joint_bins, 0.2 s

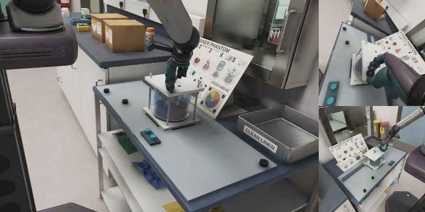R joints 64 70 52 106 -19 29 -83, 464 -38 962, -1 6 -100, 39 92 6, 22, tips 13 27 124, 24 64 125, 6 64 126, -10 43 56, -22 42 51. Torso joints 854. Base. Camera 48 -814 1317, 39 81 -44, 91 -41 6

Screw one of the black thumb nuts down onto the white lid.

127 127 129 133 128 122 129 93 128 122 128 128 133 128 128 134 128 128 127 130 128 127 129 128 128 128 128
